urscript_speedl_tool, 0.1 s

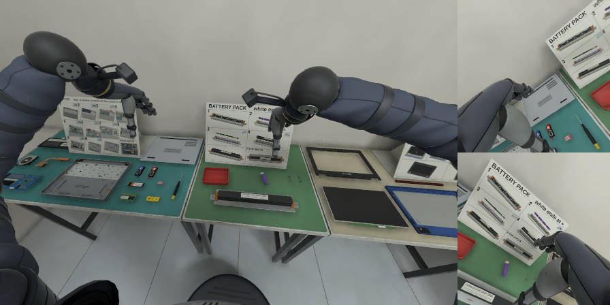R 137 303 357, 0 100 0, 12 0 99, 96, tips 15 -12 123, 21 106 124, 4 106 125, -13 107 122, -28 104 102. L -263 266 400, 0 100 0, -12 0 -99, 96, tips 15 12 123, 21 -106 124, 4 -105 125, -12 -107 122, -28 -104 102. Base. Camera 611, 0 71 71, 100 0 0

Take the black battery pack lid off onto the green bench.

speedl(in_tool([0.000, 0.000, 0.000, 0.00, 0.00, 0.00]), a=5) # right
rq_move(0) # right
set_thumb([0.000, 0.000, 0.000]) # right
set_index([0.000, 0.000, 0.000]) # right
set_middle([0.000, 0.000, 0.000]) # right
set_ring([0.000, 0.000, 0.000]) # right
set_little([0.000, 0.000, 0.000]) # right
speedl(in_tool([0.000, 0.000, 0.000, 0.00, 0.00, 0.00]), a=5) # left
rq_move(43) # left
set_thumb([0.000, 0.000, 0.000]) # left
set_index([-0.017, 0.000, 0.000]) # left
set_middle([0.005, 0.206, -0.185]) # left
set_ring([0.010, 0.277, -0.168]) # left
set_little([0.030, 0.263, -0.024]) # left
set_base([0.000, 0.000, 0.00])
